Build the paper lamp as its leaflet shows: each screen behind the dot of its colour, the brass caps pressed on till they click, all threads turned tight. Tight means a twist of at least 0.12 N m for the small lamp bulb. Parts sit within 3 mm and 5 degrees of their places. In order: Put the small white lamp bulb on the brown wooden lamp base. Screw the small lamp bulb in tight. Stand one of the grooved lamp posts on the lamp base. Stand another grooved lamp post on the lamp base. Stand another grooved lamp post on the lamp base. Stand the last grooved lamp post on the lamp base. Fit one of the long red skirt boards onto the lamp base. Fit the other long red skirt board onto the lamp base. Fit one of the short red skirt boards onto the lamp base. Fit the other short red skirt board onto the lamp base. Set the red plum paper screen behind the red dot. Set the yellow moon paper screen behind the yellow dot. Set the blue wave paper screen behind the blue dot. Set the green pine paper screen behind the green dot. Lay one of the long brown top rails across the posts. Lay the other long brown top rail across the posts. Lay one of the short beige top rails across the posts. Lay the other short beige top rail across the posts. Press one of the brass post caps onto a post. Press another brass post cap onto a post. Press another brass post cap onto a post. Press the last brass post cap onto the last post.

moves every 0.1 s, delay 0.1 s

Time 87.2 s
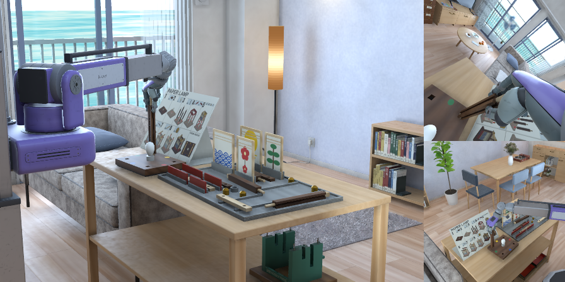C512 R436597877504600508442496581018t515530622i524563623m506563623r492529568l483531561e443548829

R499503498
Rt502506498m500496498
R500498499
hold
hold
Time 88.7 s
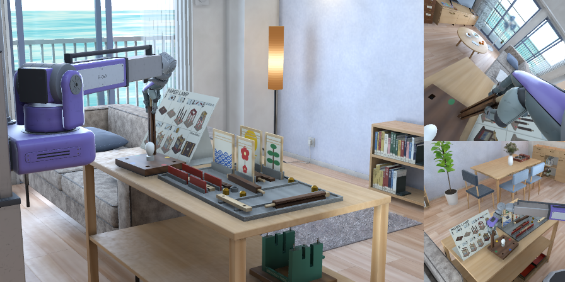C512 R436598877504600508442496581021t516528622i524564623m507564622r492529569l482530561e443549829

Rt500493500i500509500m500508500r500501503l500500502
Rt500495500i500508500r499500504l500501504
Rr499500505l500501505
Rm500502500r499500504l500501505
Rr500501503l500501504
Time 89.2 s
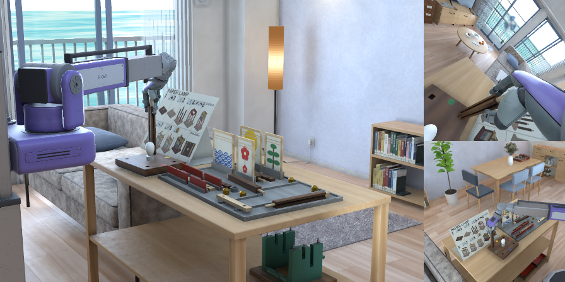C512 R436598877504600508442496581035t515522622i524573624m507572623r492529573l482531564e443549829

Rr500501502
Rr500501502l500501502
Rr500501502l500501502
hold
Rl500500502
hold
hold
hold
R499499499
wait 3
R500485497
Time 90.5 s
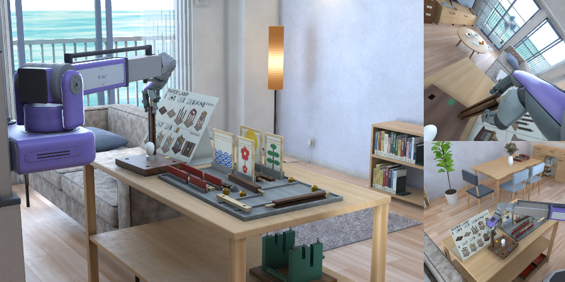C512 R435598877504600508442496581036t515522622i524573623m507573623r492531578l482532570e443549829

R500470496t500502500i500497500m500499500
R501459493i500496500m499500500
R504457490t500506499i500494499m500497500r500499497l501500498
R510461483t499502500i500499499r500500499l500500501
R517468476t500502500i500499500m500499500l500500501
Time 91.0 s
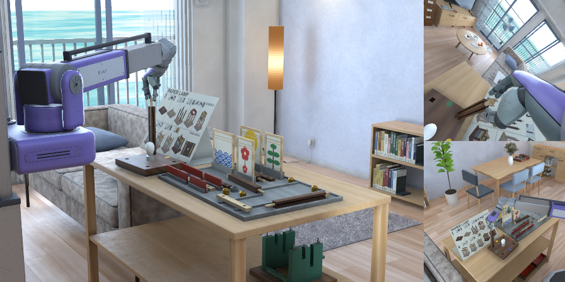C512 R436583874504600508442496581029t515526622i524568623m506571623r492531577l482532569e443538827

R524481467499501501500t500499500i500502500m500499500
R528493461t500499500
R531505456i500501500
R532511455
R533515455499501500500
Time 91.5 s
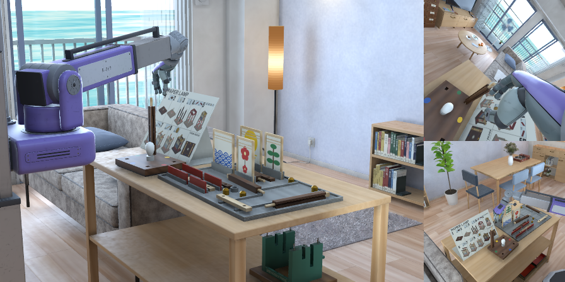C512 R449578857503600508443495582030t515525622i524570623m506570623r492531578l482532570e453531812

R533516455
R533517454499501500500
R533517454499501500500
R533517455
R533516455499501500500
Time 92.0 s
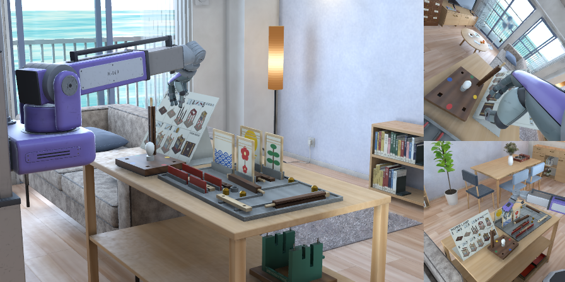C512 R466587835503600507444496583030t515525622i524570623m506570623r492531578l482532570e466539793

R533517455
R533517454499501500500
R532516455
R532516455498501499500
R533517455
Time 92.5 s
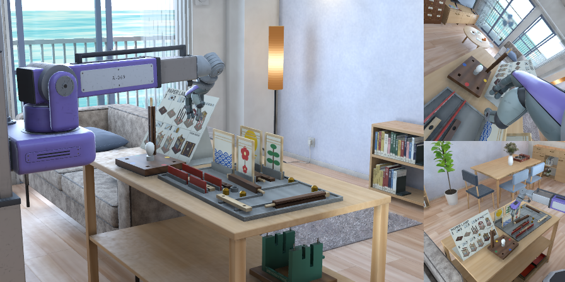C512 R482596814503600507445496584030t515525622i524570623m506570623r492531578l482532570e479546774

R533517455498501500500
R533517454
R533516454499501500500
R533516454499501500500
R532517454
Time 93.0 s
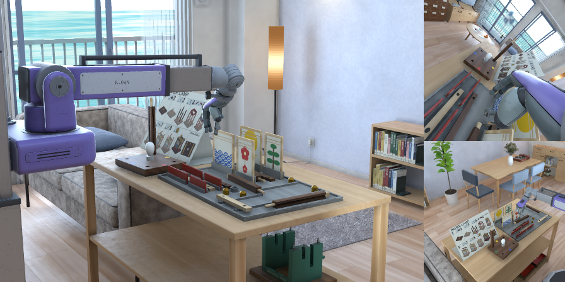C512 R498604792503600505447497584030t515525622i524570623m506570623r492531578l482532570e492553756

R532517455498501500500
R532517454
R532517455
R532517455499501500500
R532517454
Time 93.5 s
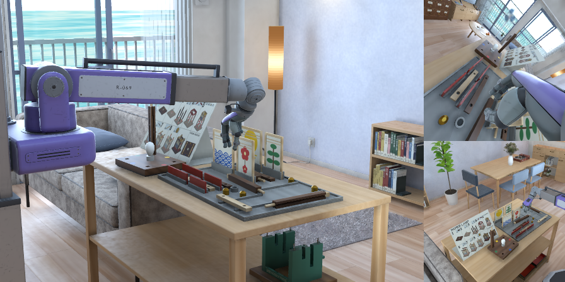C512 R515613770502600504447498585030t515525622i524570623m506570623r492531578l482532570e507560739

R531517455
R532516454498500500500
R532516455
R532517455498501501500
R531517454
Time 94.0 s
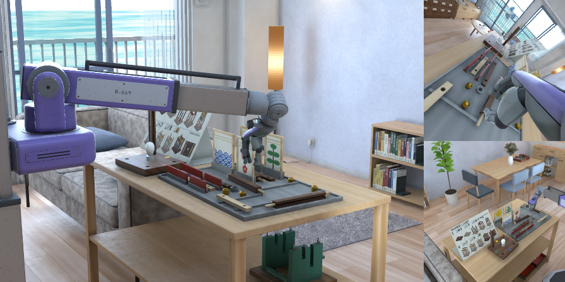C512 R531622748501600502448499586030t515525622i524570623m506570623r492531578l482532570e522567721

R531516456
R530517457499500500500
R528518460
R524519465
R518520473499501500500
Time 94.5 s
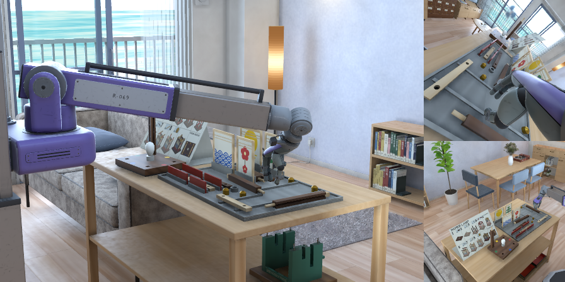C512 R546631727500600501449499586030t515525622i524570623m506570623r492531578l482532570e537576703

R512520481
R506513490
hold
hold
hold
hold
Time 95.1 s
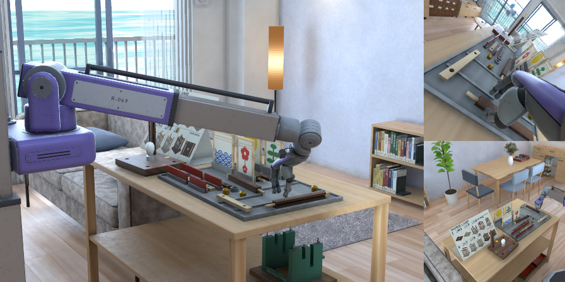C512 R550637720500600501450499586030t515525622i524570623m506570623r492531578l482532570e543582696

hold
R499499501
hold
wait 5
R500508500500499500500
R500518500
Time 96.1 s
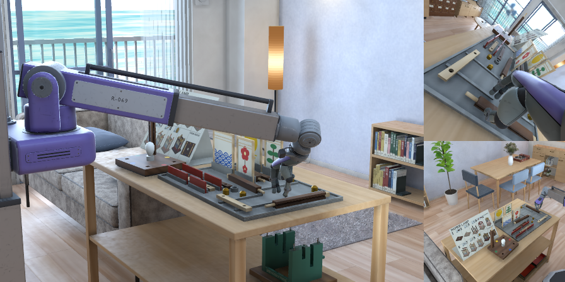C512 R550637721500600500450500586030t515525622i524570623m506570623r492531578l482532570e543582697

R500523500
R499521500
R499512500
hold
hold
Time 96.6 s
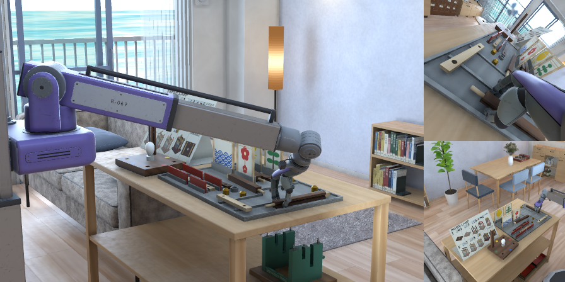C512 R550646721500600500449499586029t515525622i524570623m506570623r492531578l482532570e544590697

Rt500501500i500499500m500499500
Rt500504500i500496500m500496500
Ri500496500
Rt500504500i500495500m500496500
Rt500503500i500495500m500496500
Rt500503500i500495499m500496500
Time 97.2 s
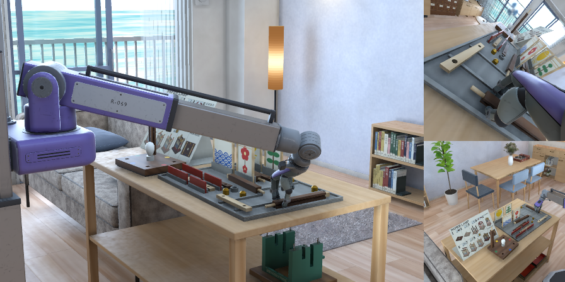C512 R550646721500600500449500586021t515529621i524566623m506566623r492531578l482532570e543590697

Rt500499500i500498500m500501500
Rt500504499m500499500r500500499l501500499
Rt500506498i499498500m500498499r500499496l501499497
Rt501507498m500497499l502499496
Ri499496499m500497499r500499496l501499496
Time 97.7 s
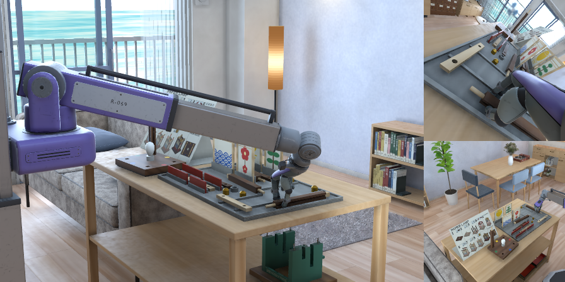C512 R550646721500600500449500586019t515530622i524564623m506564623r492531577l482532569e543590697

Rr500499496l501500497
Rr500499496l501500497
Rr500499496l501500497
R499493500
R500483501501499499500r500500496
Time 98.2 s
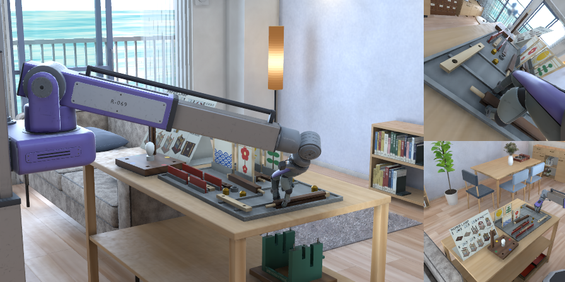C512 R550647721500600500449500586018t515531621i523563623m507564623r492530571l483531563e543590697

R502472503501499498500
R504465504501500497500
R507461505501500497500
R509459506502500498500
R513460508502500498500
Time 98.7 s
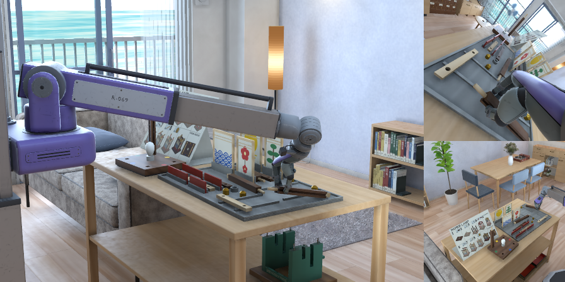C512 R552634723503600502448500586018t515530621i523563623m507564623r492530569l483531561e543579698

R516461509502500497500
R518463511
R520464512501500498500
R521464512502500498500
R518464510502500498500
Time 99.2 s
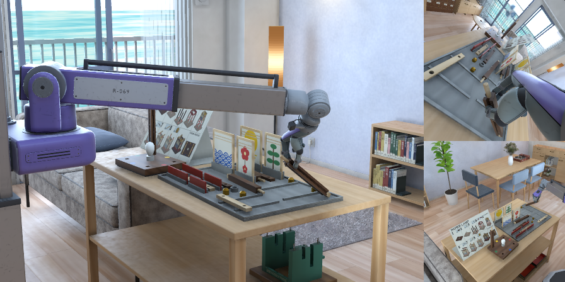C512 R560615728507600504448500586018t515530621i523563623m507564623r492530569l483531561e550563702

R512462507501500498500
R506460504
R499461500
R495462498
R494471497
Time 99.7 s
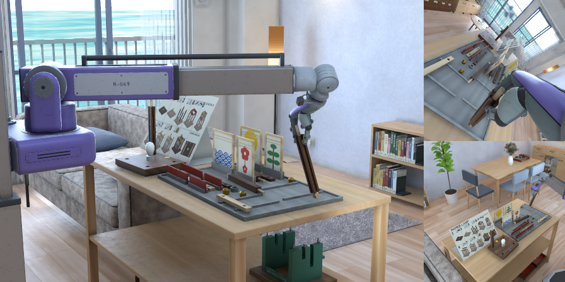C512 R566597731509599506448500585018t516530621i523563623m507564623r492530569l483531561e554547704

R496485498t499506499i500498500m499497499
hold
hold
hold
hold
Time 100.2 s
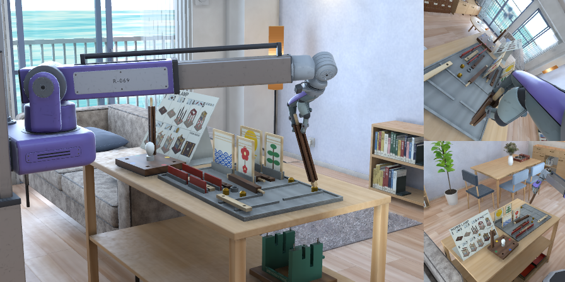C512 R565590730509599506448500585018t515530622i523563623m506564623r492530569l483531561e553541703

hold
hold
R499493508501505498500
R498488517501510496500
R494482526501514495500
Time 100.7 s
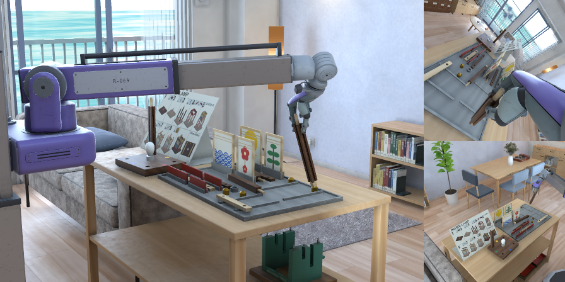C512 R565589731510599506450500587018t515530622i523563623m506564623r492530569l483531561e552540704

R490480530501515495500
R484476534502516496500
R478473538503517498500
R473471540503517500500
R469471540503515501500
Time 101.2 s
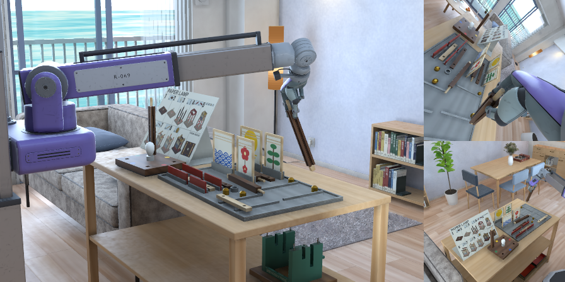C512 R560579747517598504474500597018t515530622i523563623m506564623r492530569l483531561e537532714

R466472539503514503500
R464472537503513504500
R463472536503513505500
R462472537503512505500
R462473537503512505500
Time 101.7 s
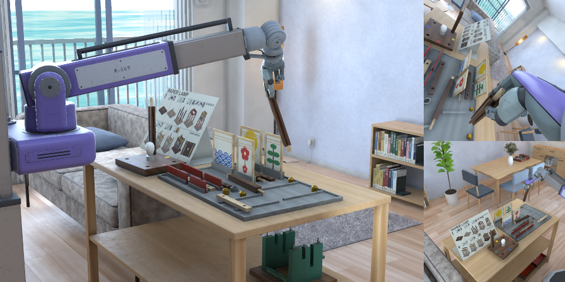C512 R543566766513599504498496600018t515530622i523563623m506564623r492530569l483531561e517521728

R462474537502512505500
R462478537503512505500
R461483537503512506500
R461492537503512506500
R460500538502513506500
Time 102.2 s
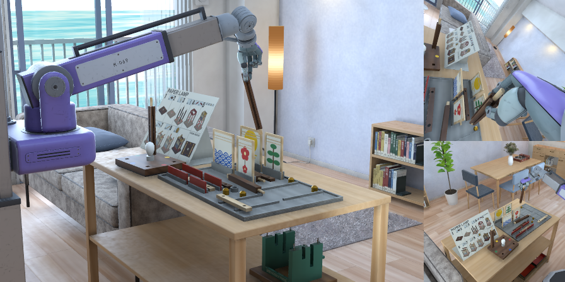C512 R524555785505600506520493598018t515530622i523563623m506564623r492530569l483531561e498513743

R460509537502513505500
R460515537502513505500
R460519537503513505500t501507498
R461520537503513505500
R460521537502513505500
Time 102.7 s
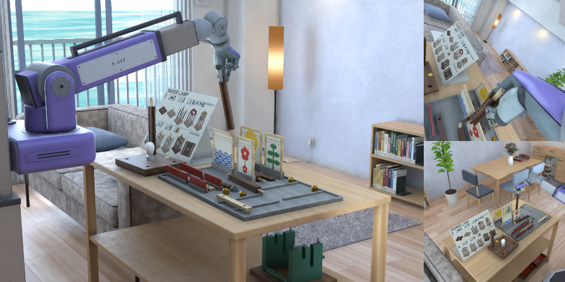C512 R505559803498600509542493591018t515530622i523563623m506564623r492530569l483531561e478518757

R460522537502513505500
R460522537502513505500
R461522536502513505500
R461521536502514505500
R461521535502514504500
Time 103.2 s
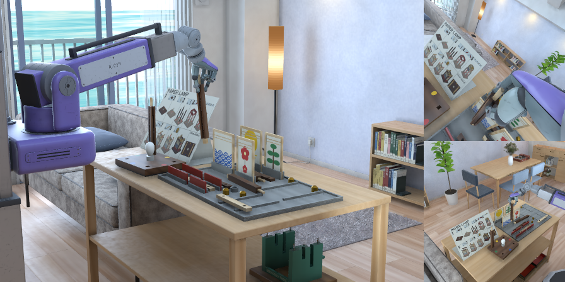C512 R485571822491599513561495579018t515531622i523563623m506564623r492530569l483531561e459528773

R461522535501514504500
R463523534501514504500
R467523531501513503500
R472524526501511502500
R480524518501508502500
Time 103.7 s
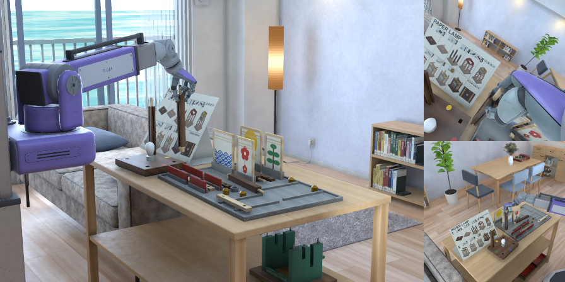C512 R466583840488598517579499562018t515531622i523563623m506564623r492530569l483531561e440537789

R487523511501505501500
R493515504
hold
R500499499
hold
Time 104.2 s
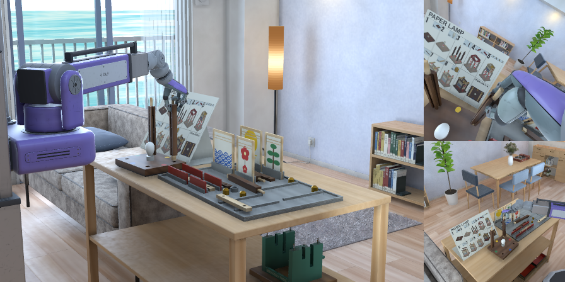C512 R460592846489598519583499555018t515531622i523563623m506564623r492530569l483531561e434544795

hold
R500499499
hold
hold
hold
R501499498
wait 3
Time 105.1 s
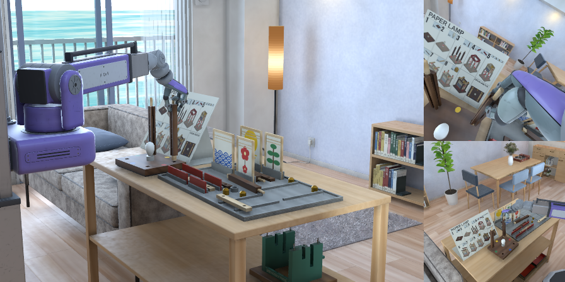C512 R460592846488598519583499555018t515531622i523563623m506564623r492530569l483531561e434544795

hold
hold
hold
R499500501
R499501503
R500501503
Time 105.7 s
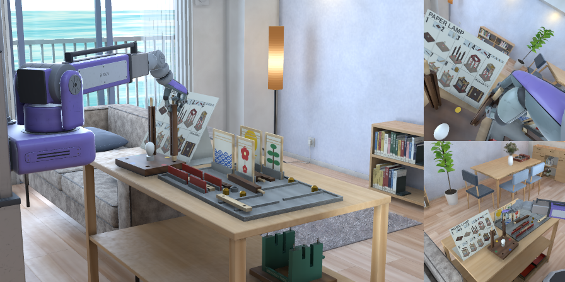C512 R460592846488598519583499555018t515531622i523563623m506564623r492530569l483531561e434545795

hold
R500499499
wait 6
R500499499
R500500499
R500501499
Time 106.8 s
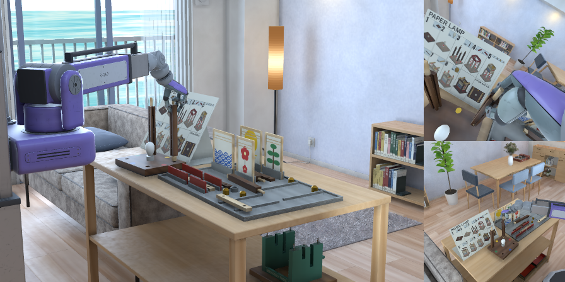C512 R460592847488598519583499555018t515531622i523563623m506564623r492530569l483531561e434545796

R500502499
R500502499
R500503498
R500503497
R500504497501501500500
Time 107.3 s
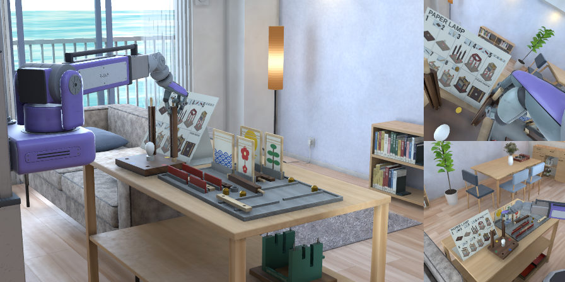C512 R460594847488598519583499556018t515531622i523563623m506564623r492530569l483531561e434546796

R500504496502501500500
R500504496
R500504495502500500500
R500504496
R500504497
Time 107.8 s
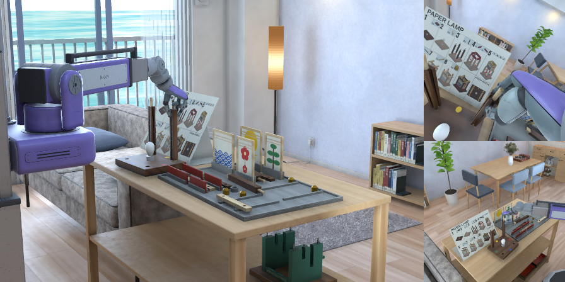C512 R460597846489597521584498555018t515531622i523563623m506564623r492530569l483531561e434549794

R500504498
R500504499
R500503499
R500499499
hold
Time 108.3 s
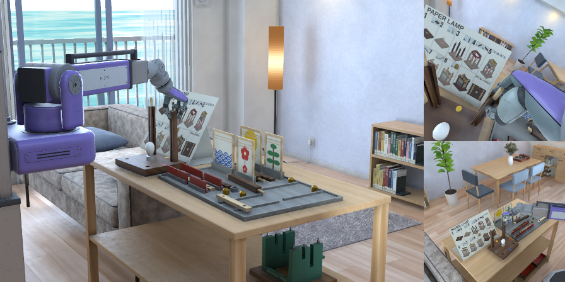C512 R460599845489597521584498555018t515531622i523563623m506564623r492530569l483531561e434551793

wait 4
Rt501506498
Rt500503499i500499500m500499500r500500499
Rt500499500i500501500m500501500r500499500
Rr499500500
Rt500499500i500501500m500501500r500500499
Rt500499500i500501500m500501500r500500499
Rt500498500i500502500m500502500
Rt500495500i500507500m500505500r500500501l500500501
Rt500493500i500510500m500507500r500501503l499501505
Ri500508500r499501506l500501506
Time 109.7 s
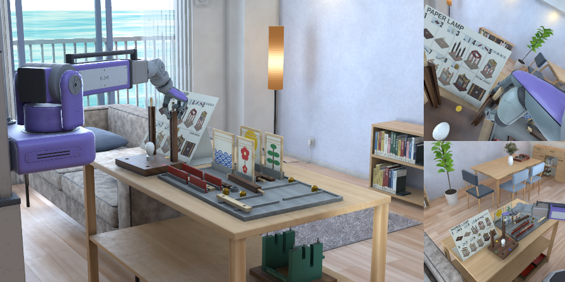C512 R460599845489597521584498555028t515526622i524569624m506569623r492529570l483531562e434551793

Rr499502506l500501506
Ri500500499r499501503
Ri500499499r500501502l500501502
Rl500501502
Rr500500501l500501502
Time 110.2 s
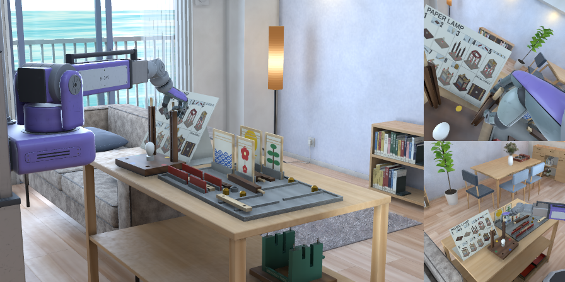C512 R460599845489597521584498555036t515522622i523573623m506573623r492531577l482532569e434551793

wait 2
R502486495
R504473491
R508467486501500500500
R513472481501501500500t500502500m500498500
R520483474502501501500t500503500i500497500m500497500
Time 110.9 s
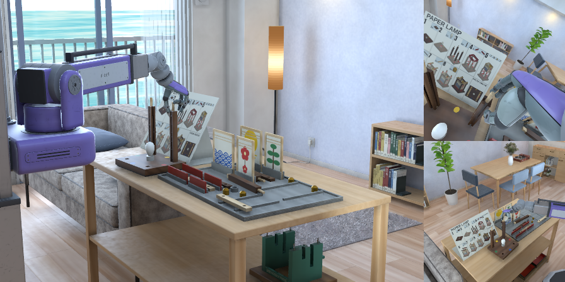C512 R462591843489597522584497555036t515522622i523573623m506573623r491531578l482532570e435544791

R526494467503501502500t501505499i500499500m500497499r500500499l501500500
R531506461503501502500t500501500i500501500m500498500r499500500l500500501
R535512457503502502500i500498500r499500500
R536515455503502502500t500502500i500499500m500499500r500500499l501500500
R536515455504502503500t500500501i500501500m501500500r501500500l501500501
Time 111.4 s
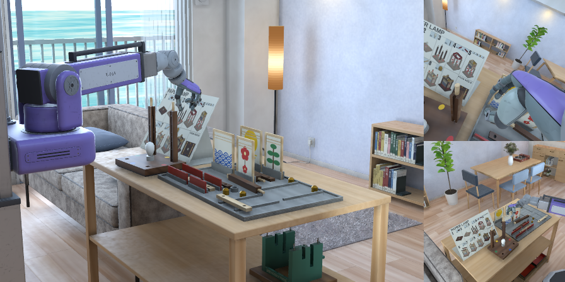C512 R475589827486596526585498553031t515525622i523572623m506570623r491531578l481532570e446544775

R537517455503502503500i500499500
R537517455503502502500t500499500
R537517454503502502500
R536516454503502502500
R537516455503502502500
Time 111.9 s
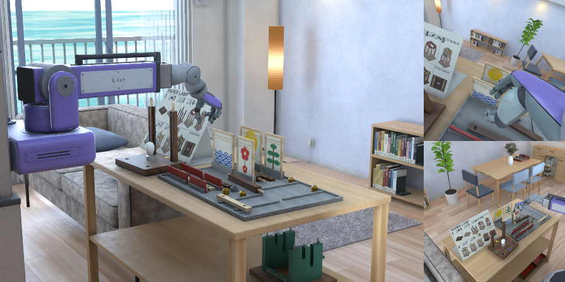C512 R493597806483593532586498550030t515525622i523570623m507570623r492532579l482532571e461552756

R537517455503502502500
R536517455504502502500
R536519455503502502500
R535521457503502501500
R534525458503501501500
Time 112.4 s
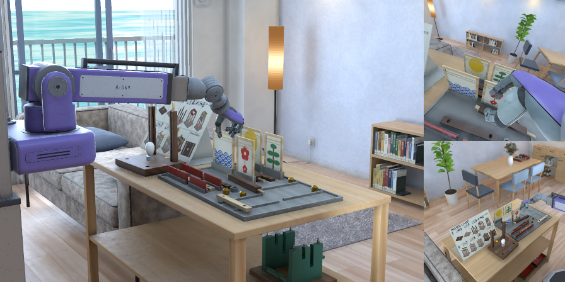C512 R511606784480590539588499548030t515525622i523570623m507570623r492532579l482532571e476560737

R532528460503501502500
R531532462502502502500
R529535463502502502500
R528536465502502501500
R525534469502501501500
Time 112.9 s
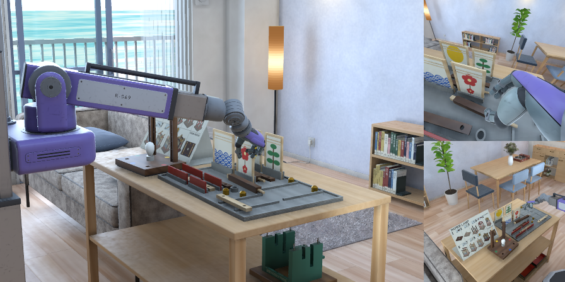C512 R527621765478587544589499546030t515525622i523570623m507570623r492532579l482532571e491574720

R521533475502501501500
R514531483
R508527491501501500500
R503516497
R501506499
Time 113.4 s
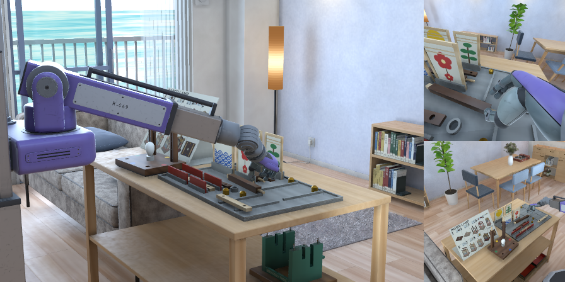C512 R536637755477585547590499544030t515525622i523570623m507570623r492532579l482532571e501588711

hold
hold
hold
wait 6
R497507504
R495515508500500501500
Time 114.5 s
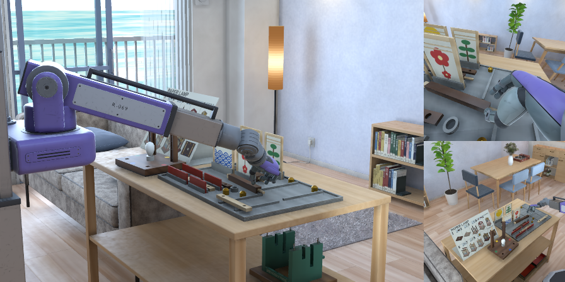C512 R537638755478585547590499544030t515525622i523570623m507570623r492532579l482532571e501590711

R494520510
R495517509
R496510506
hold
hold
